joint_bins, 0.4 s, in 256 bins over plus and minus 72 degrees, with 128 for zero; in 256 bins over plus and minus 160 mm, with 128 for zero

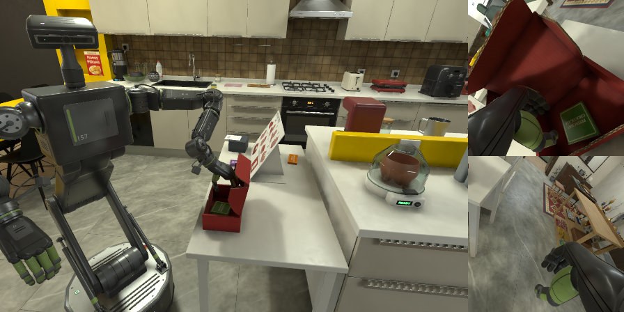R joints 12 73 -19 130 52 -66 36, 403 -296 886, 0 0 -100, 98 19 0, 33, tips 15 23 124, 21 71 125, 4 71 125, -12 72 121, -27 74 109. L joints 89 53 -113 115 43 -86 102, 455 303 832, -11 16 -98, -83 -55 0, 41, tips 15 -19 124, 21 -75 125, 4 -75 126, -13 -75 122, -28 -77 109. Torso joints 393. Base. Camera 1013 -350 1394, -56 71 -43, 78 63 2

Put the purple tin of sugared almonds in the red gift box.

128 128 128 128 128 128 128 88 128 128 128 128 128 128 128 128 128 128 128 128 128 128 128 133 147 127 157 123 120 120 193 128 137 128 128 119 128 128 119 128 128 120 128 128 120 127 128 128 128 128
